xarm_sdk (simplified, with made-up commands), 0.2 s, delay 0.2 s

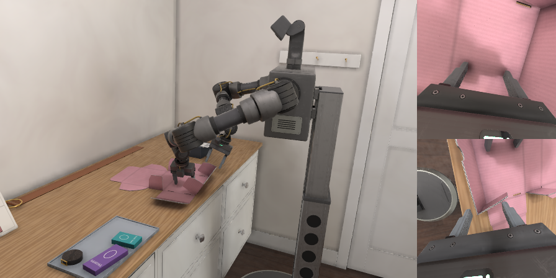R 401 -72 87, 33 18 -93, 94 1 33, 67. L 506 75 17, 1 -34 -94, -100 -1 0, 80. Base. Camera -18 1547 708, 26 -92 -28, -96 -28 4
right.set_servo_cartesian([401.0, -72.2, 87.2, 160.2, -9.4, 93.8])
right.set_gripper_position(519)
left.set_servo_cartesian([505.6, 75.1, 17.3, -179.9, -19.9, -89.2])
left.set_gripper_position(616)
base.move(0.0, 0.0, 0.0)

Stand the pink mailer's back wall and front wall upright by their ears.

right.set_servo_cartesian([453.6, -109.5, 106.0, 169.4, -1.6, 91.1])
right.set_gripper_position(849)
left.set_servo_cartesian([505.5, 74.8, 6.4, -179.8, -19.8, -89.3])
